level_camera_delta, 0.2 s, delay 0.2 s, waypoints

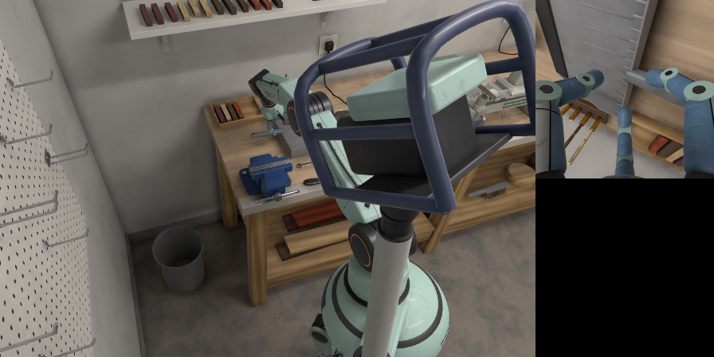R 61 1022 1273, 27 92 30, -96 27 4, 53, tips 0 -34 146, 30 17 147, -30 17 146. Camera 1935, 1 72 69, 100 -1 0

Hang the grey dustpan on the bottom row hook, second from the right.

R503521504500500500499t500500500i500500500m500500501
